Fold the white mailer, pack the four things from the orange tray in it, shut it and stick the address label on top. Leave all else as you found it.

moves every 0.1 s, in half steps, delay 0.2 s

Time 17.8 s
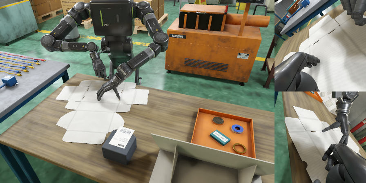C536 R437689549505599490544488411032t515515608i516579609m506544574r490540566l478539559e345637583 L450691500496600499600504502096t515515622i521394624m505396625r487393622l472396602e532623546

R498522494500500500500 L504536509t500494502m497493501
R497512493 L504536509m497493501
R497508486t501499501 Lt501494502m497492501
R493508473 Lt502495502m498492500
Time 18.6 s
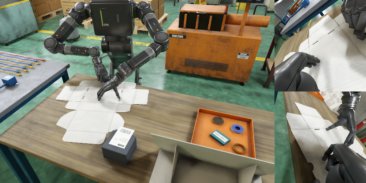C536 R437694546505599490544489411034t518513608i516579609m506544574r490540566l478539559e346637582 L450691501496600498600504503096t513512623i521394624m502393626r487393622l472396602e532623546

R495494487t496502501 Lt505495502
R495488489t495503501
R495484489t494504500 Lm500495500
R495480489t493505499 Lt504495502
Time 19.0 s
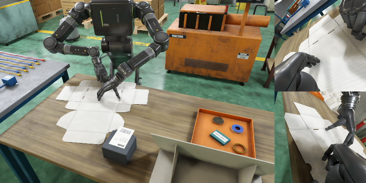C536 R437694545505599490544489411035t519511610i516579609m506544574r490540566l478539559e346637582 L450691501496600498600504503096t514512623i521394624m503392626r487393622l472396602e532623546

R495478487t493506498 Lm500497500
R495476483500500500500t494506497 L503536507504502494500t505495502m501498500
R494472481t494507497 Lm501499500
R495470476501500502500t495507496 Lm502500500
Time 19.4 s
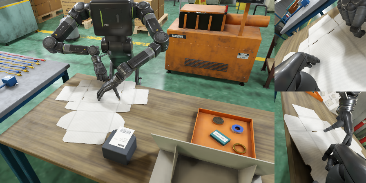C536 R437690545505599490544488411035t516511610i516579609m506544574r490540566l478539559e345636581 L450691501497600498600503503096t514512623i521394624m503390625r487393622l472396602e532622546

R497470476503500503500t497505497
R498472479505500502500t503498500e500472478 Lm502501501
R497470477505500502500t504497501 L505534511m502501502
R495472472505502502500t503497501 Lm502502502
